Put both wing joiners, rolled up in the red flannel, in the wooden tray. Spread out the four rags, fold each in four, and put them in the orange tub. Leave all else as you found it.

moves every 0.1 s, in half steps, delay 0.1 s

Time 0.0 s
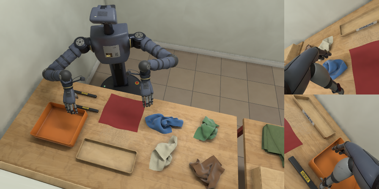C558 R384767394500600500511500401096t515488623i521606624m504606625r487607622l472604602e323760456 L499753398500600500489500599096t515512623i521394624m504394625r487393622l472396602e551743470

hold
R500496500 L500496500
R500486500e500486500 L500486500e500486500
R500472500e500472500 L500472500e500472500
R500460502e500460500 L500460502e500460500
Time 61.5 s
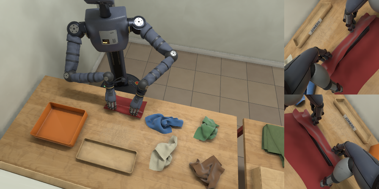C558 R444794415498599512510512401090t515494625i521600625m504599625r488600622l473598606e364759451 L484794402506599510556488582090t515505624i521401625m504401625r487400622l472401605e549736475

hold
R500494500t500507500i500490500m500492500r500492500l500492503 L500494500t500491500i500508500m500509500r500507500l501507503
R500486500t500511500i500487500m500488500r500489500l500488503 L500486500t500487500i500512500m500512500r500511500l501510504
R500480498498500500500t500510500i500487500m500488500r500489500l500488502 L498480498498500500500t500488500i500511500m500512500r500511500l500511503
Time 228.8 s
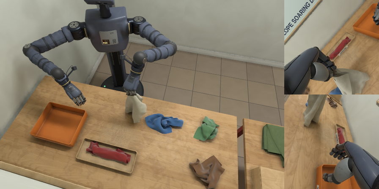C558 R392757401500600500576500435057t515511625i521583626m504583625r487584622l472586609e311712467 L476720388500600500551500586000t514463625i520449626m504451627r487453622l472451609e540705460

R496498502500504500500 L433500466498504500500
R496498502500504500500 L431500464498504500500
R494498505500504500500 L431502464500504500500
R494498505 L431502464500504500500
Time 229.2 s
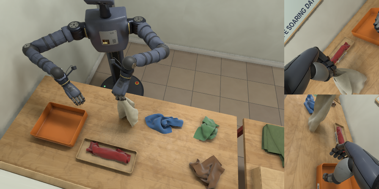C558 R391757401500600500574500432057t515511625i521583626m504583625r487584622l472586609e311711468 L462721380500600500554500584000t514463625i520449626m504451627r487453622l472451609e527703452

R494498503500504500500 L431502464498504500500e430486476
R494498503500504500500 L431502464498504500500e428482480
R494498503500504500500 L433502466498504500500
R496498504 L433502466498504500500
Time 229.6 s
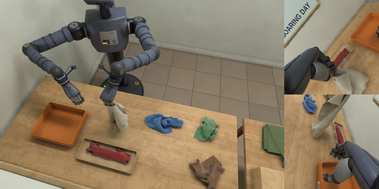C558 R389757402500600500572500430057t515511625i521583626m504583625r487584622l472586609e310711469 L447721372500600501557499582000t514463625i520449626m504451627r487453622l472451609e511701447

R496500504500504500500 L435508468500504500500
R494498503500504500500 L452530480500504500500
R494496503500504500500 L474554496
R496496504500504500500 L499570512
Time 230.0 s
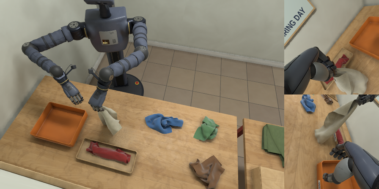C558 R388757403500600500570500429057t515511625i521583626m504583625r487584622l472586609e309711470 L434724366500600501559499580000t514463625i520449626m504451627r487453622l472451609e495699445

R498496504 L516570523498500502500
R498498502500504500500 L525566534e569542506
R496498502 L528560542e567538510
R494498505500504500500 L528556544e564538514
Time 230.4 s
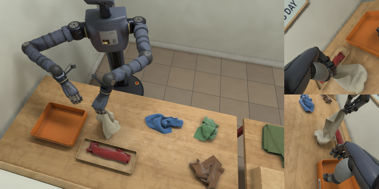C558 R387756403500600500568500427057t515511625i521583626m504583625r487584622l472586609e308711471 L435739370500600500560500580000t514463625i520449626m504451627r487453622l472451609e504709445

R494498505500504500500 L530556546
R494498503500504500500 L532556545
R494498503 L532556545
R496498502500504500500 L532556545
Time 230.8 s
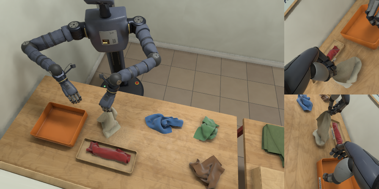C558 R386756404500600500566500425057t515511625i521583626m504583625r487584622l472586609e308711473 L442751380500600500560501580000t514463625i520449626m504451627r487453622l472451609e518718449

R496498504 L532554545
R494498505500504500500 L532554545
R494496503500504500500 L532556545
R494496503500504500500 L532556545
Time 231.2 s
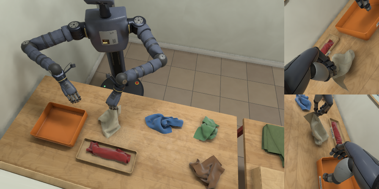C558 R385755405500600500564500423057t515511625i521583626m504583625r487584622l472586609e307710474 L449763390500600500560501580000t514463625i520449626m504451627r487453622l472451609e529725455

R494498503500504500500 L532554545e543522532
R494498505500504500500 L532550547
R496498504 L535546551
R496498502500504500500 L539542553
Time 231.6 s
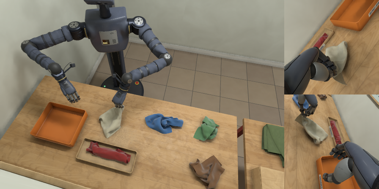C558 R384755405500600500561500421057t515511625i521583626m504583625r487584622l472586609e306711475 L456775400500600500560500580000t514463625i520449626m504451627r487453622l472451609e538731462

R496498502 L541540555
R494498503500504500500 L539538557
R494498503500504500500 L537538555
R494498503 L534536549
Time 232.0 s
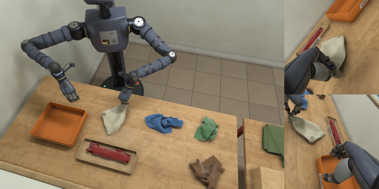C558 R383754406500600500559500420057t515511625i521583626m504583625r487584622l472586609e306710476 L464784411500600500560500580000t514463625i520449626m504451627r487453622l472451609e548735472

R496498502500502500500 L532530543
R498498502 L525522534
R498498502500502500500 L518518523
L509510513
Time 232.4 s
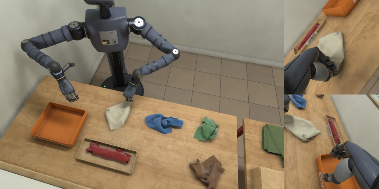C558 R382754406500600500558500419057t515511625i521583626m504583625r487584622l472586609e305710477 L471790421500600500560500580000t514463625i520449626m504451627r487453622l472451609e555737481

hold
hold
hold
R517510490500508500500t500508500i500493500m500493500r500492500l500493500 L500506500t502484494i500507497m500504497r500498501l499498501
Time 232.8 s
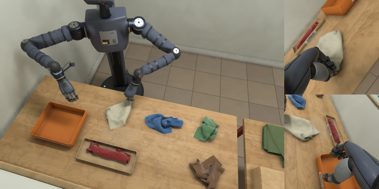C558 R382754406500600500557500418057t515511625i521583626m504583625r487584622l472586609e305710477 L472791423500600500560500580000t514463625i520449626m504451627r487453622l472451609e556737483

R536520481500516500500t500512500i500488500m500488500r500488500l500488500 L504512500t501500499i501493501m500490500r500490501l497488503
R554530471502524502500t500512500i500488500m500488500r500488500l500489500 L514508501500498500500t501519500i501473502m500476500r498473502l499476502
R565536464500528502500t500505499i500498499m500499500r500494500l500495500 L522498502500496500500t500528500i500471501m501465501r500464500l502472500
R573538459500532500500t500501500i500497500m500498500r500497500l501498500e561512420 L527488506500494500500t500525500i500481499m501476499r501475499l502479498
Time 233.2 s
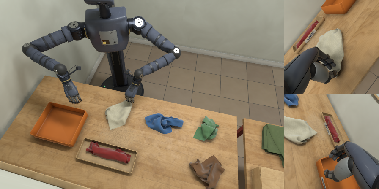C558 R390759402500600501546501411034t515522625i521572626m504571625r487572622l472574609e310712469 L473793423500600500559500581023t515471625i521433628m504434627r486435624l470433612e556737484

R575540459500534500500t500503499i500496500e567514422 L527484506i500490498
R575540459498534500500t501511498i499491499m500495499l500499500e576520425 L526482504500496500500l501493498
R575542459498534500500t500503500i500499500m500499500e582526431 L526482504500494500500r500499499
R575542459498534500500t500498501e589526436 L527482506
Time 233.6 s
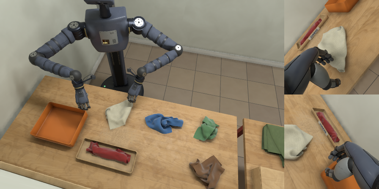C558 R406767393500600501523501403024t515529623i521566625m504570625r487570622l472573609e324715452 L479789424500600500556500583058t515490625i521418626m504417626r488416622l472416609e560734488

R575542461500532500500e595524441 L527482506500496500500l500499500
R575540459500532500500 L526482504500494500500
R573540459498534500500i500501500 L526482504
R565542464498534502500t500499500 L524482504500496500500
